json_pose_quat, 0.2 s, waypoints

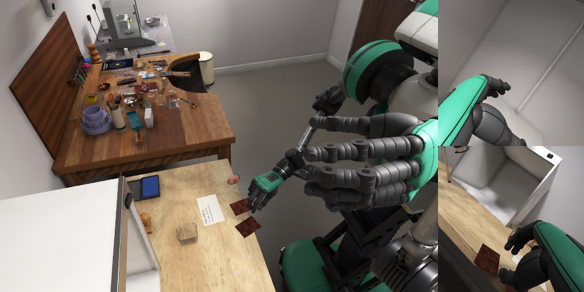R 425 -79 52, 52 25 -82, 74 34 58, 31, tips 15 24 124, 23 70 126, 6 70 125, -10 40 66, -21 39 59. L 499 266 659, 86 -50 -11, -50 -81 -31, 96, tips 15 12 123, 21 -106 124, 4 -106 125, -13 -107 122, -28 -104 102. Camera 645 467 854, -13 -74 -66, -97 22 -5
{"right": {"position": [0.425, -0.079, 0.052], "rotation": [0.160, 0.514, 0.803, 0.256], "gripper": 0.031, "thumb": [0.015, 0.024, 0.124], "index": [0.023, 0.070, 0.126], "middle": [0.006, 0.070, 0.125], "ring": [-0.010, 0.040, 0.066], "little": [-0.021, 0.039, 0.059]}, "left": {"position": [0.499, 0.266, 0.659], "rotation": [0.069, 0.679, -0.304, 0.665], "gripper": 0.096, "thumb": [0.015, 0.012, 0.123], "index": [0.021, -0.106, 0.124], "middle": [0.004, -0.106, 0.125], "ring": [-0.013, -0.107, 0.122], "little": [-0.028, -0.104, 0.102]}}

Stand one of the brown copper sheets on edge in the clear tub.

{"right": {"position": [0.422, -0.066, 0.024], "rotation": [0.174, 0.490, 0.805, 0.285], "gripper": 0.023, "thumb": [0.015, 0.025, 0.124], "index": [0.023, 0.068, 0.125], "middle": [0.006, 0.069, 0.125], "ring": [-0.010, 0.041, 0.066], "little": [-0.021, 0.039, 0.060]}, "left": {"position": [0.499, 0.266, 0.660]}}
